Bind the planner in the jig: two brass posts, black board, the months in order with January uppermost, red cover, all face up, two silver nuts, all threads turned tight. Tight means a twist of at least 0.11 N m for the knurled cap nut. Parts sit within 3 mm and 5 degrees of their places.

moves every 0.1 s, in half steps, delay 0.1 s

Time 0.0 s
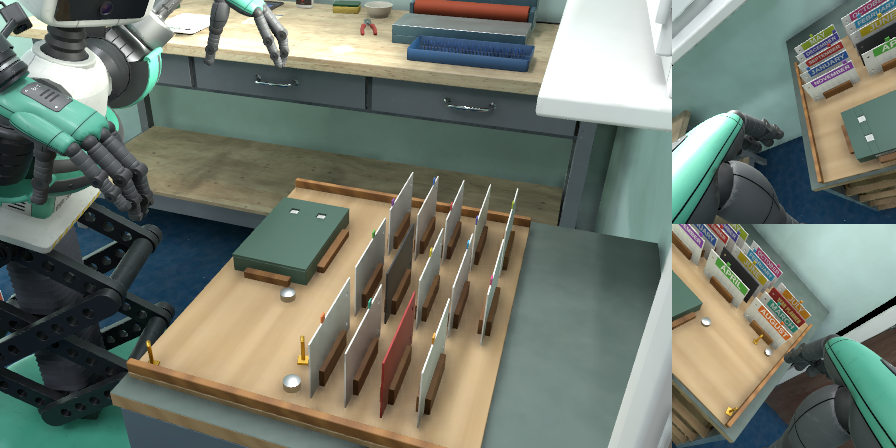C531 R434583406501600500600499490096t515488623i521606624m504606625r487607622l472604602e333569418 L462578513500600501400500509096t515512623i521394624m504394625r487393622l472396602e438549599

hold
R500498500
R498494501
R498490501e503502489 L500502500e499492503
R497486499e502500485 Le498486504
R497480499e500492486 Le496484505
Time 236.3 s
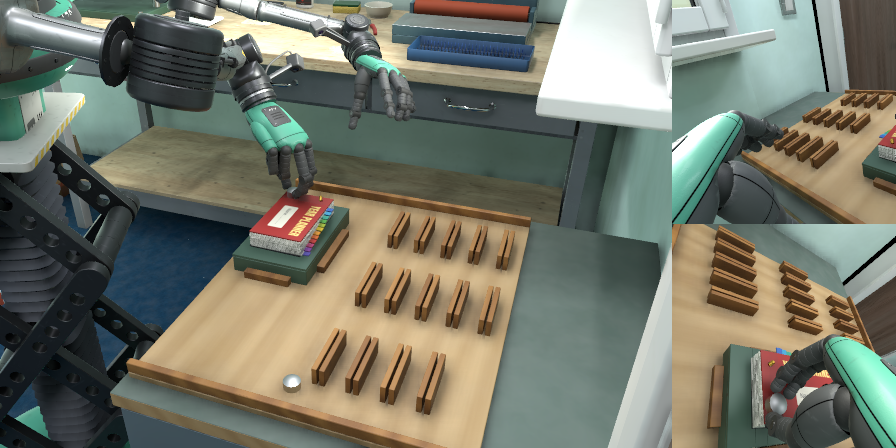C531 R482622487503600497570496429020t515530624i524564625m506566626r490543556l478542551e456552425 L516609527488578438442545568096t515512623i521394624m504394625r487393622l472396602e429567587

R498498497501400502500r500498506
R498498497502398499500i500501500r500499504l501498506
R498498497502398499500r500497504l500499504e473462413
R498498497501398502500r500498504l500500503
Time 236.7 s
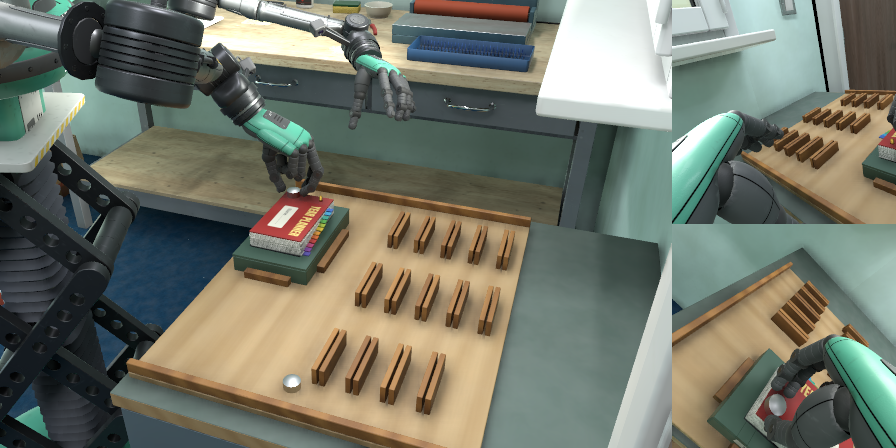C531 R482622487504600500600496492024t515527624i524566625m506567626r490541561l478540555e453546408 L516609527489578438442546568096t515512623i521394624m504394625r487393622l472396602e429567587

R501500497501398502500l500500502e470458434
R501500497503400501500l501499502
R501498497503410501500r500501502l501500501e489444486
R502498499503422501500l500500501
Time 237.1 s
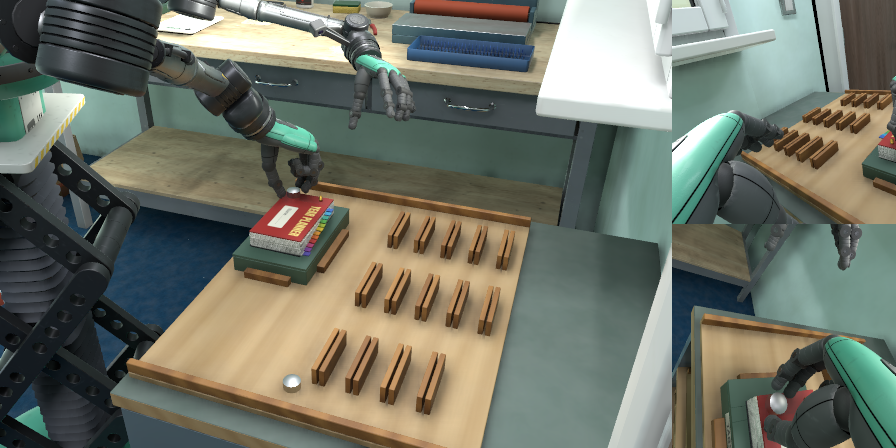C531 R482622487503600501577497563024t515527624i524567625m506567626r490539564l478539558e447536395 L516609527489578438442545568096t515512623i521394624m504394625r487393622l472396602e429567587

R500498500501434502500l500500501
R501500497501454502500e515406576
R509496499502476499500e504454545
R508498505501484497500e499522484
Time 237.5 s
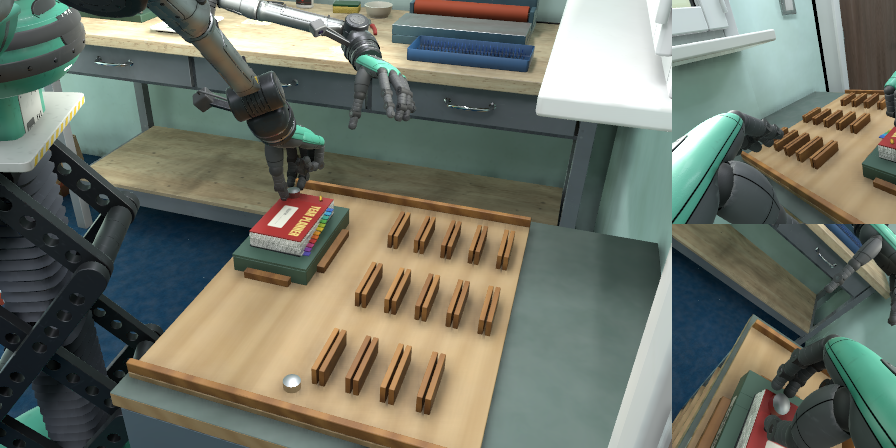C531 R481622486501600503538497592024t515527624i524567625m506567626r490540566l479539560e449518404 L516609527488578438442545568096t515512623i521394624m504394625r487393622l472396602e429567586

R503498501500484500500e494566445
R500498493500482500500
R501500494500482500500
R500500500500482500500
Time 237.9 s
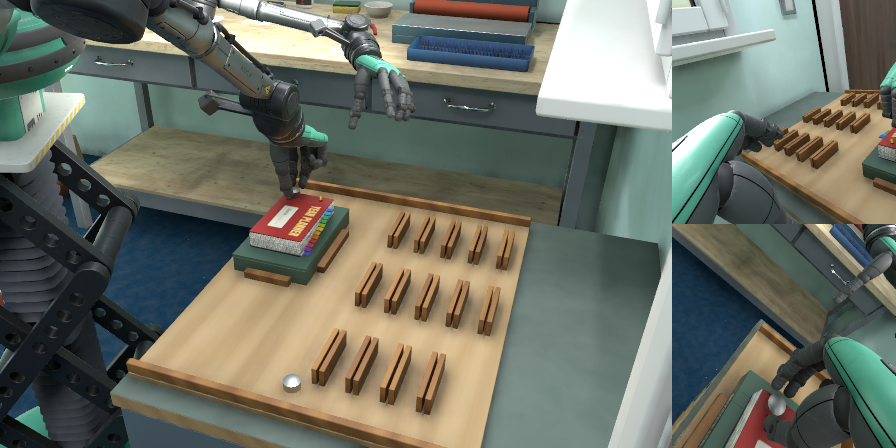C531 R482622486501600504527496596024t515527624i524567625m506567626r490540566l479539560e448527398 L516609527488578438442545568096t515512623i521394624m504394625r487393622l472396602e429567587

R499500503500482500500e494544483
R500498500500482500500
R501500497500484500500
R500500500500484500500e497532495
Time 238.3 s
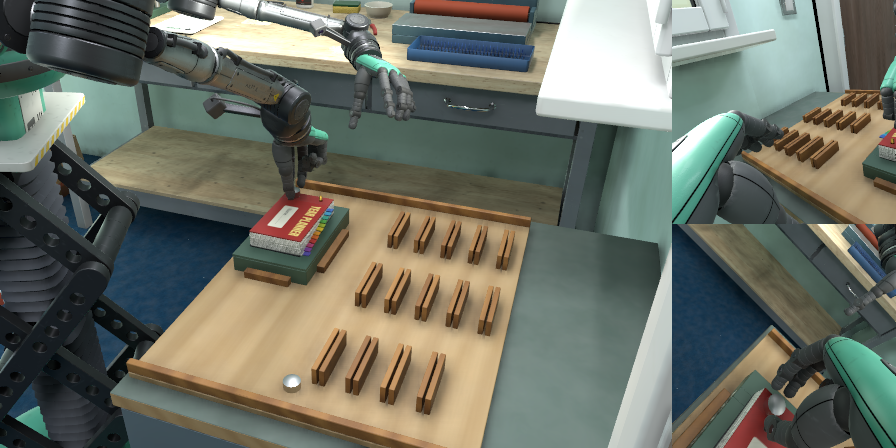C531 R483622486501600503514497599024t515527624i524567625m506567626r490540566l479539560e447535394 L516609528489578438442546568096t515512623i521394624m504394625r487393622l472396602e429567587

R503500501500470500500e495552496
R502500499500436500500
R502500499500410500500
R503500501502398499500
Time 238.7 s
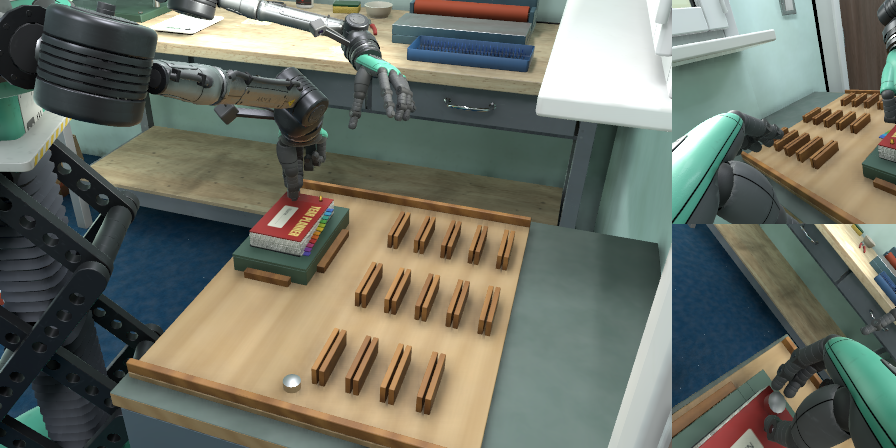C531 R483622486500600503486497599024t515527624i524567625m506567626r490540566l479539560e447545395 L516609527489578438442545568096t515512623i521394624m504394625r487393622l472396602e429567586

R503500501500396500500
R501502502500398500500e535510601
R502502503500406500500
R501500502497426499500
